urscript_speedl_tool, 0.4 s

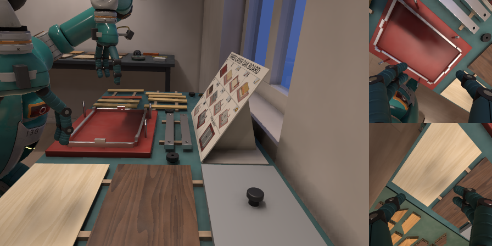R -251 193 377, 0 100 0, 70 0 71, 90, tips 0 -57 146, 12 51 147, -12 51 147. L -219 151 754, 0 100 0, 59 0 -81, 91, tips 0 57 146, 12 -51 147, -12 -51 147. Base. Camera 1178, 1 36 93, 100 -4 0

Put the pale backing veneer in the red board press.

speedl(in_tool([-0.141, -0.166, 0.168, 0.02, -0.01, 1.38]), a=5) # right
rq_move(98) # right
set_thumb([0.000, 0.006, 0.001]) # right
set_index([0.000, -0.004, 0.000]) # right
set_middle([0.000, -0.004, 0.000]) # right
speedl(in_tool([-0.181, 0.116, 0.170, -0.02, 0.00, -1.03]), a=5) # left
rq_move(98) # left
set_thumb([0.000, -0.008, 0.000]) # left
set_index([0.000, 0.004, 0.000]) # left
set_middle([0.000, 0.004, 0.000]) # left
set_base([0.000, 0.000, 0.000])
